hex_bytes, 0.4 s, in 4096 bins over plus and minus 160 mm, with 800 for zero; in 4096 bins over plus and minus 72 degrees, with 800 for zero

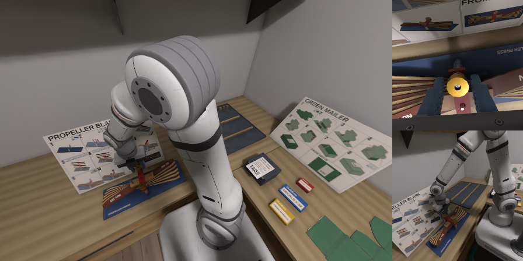R -269 555 303, -1 100 0, 92 1 38, 36. Base. Camera 660, 0 71 70, 100 0 0

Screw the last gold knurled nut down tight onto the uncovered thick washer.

7FF8037F880880B28CAC2800800800
